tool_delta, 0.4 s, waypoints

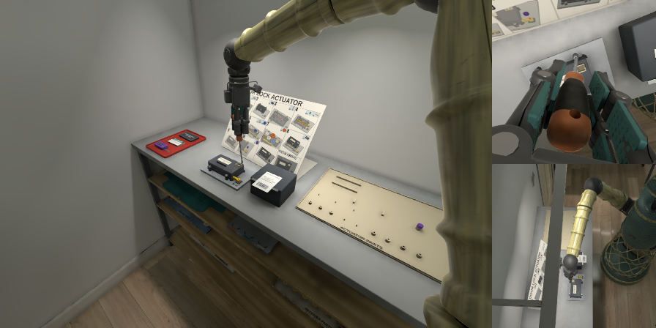R -21 297 685, 1 100 0, 24 0 -97, 30. Base. Camera 490, 0 55 83, 100 0 0

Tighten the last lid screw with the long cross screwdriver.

R499502498500500418470 B500500500
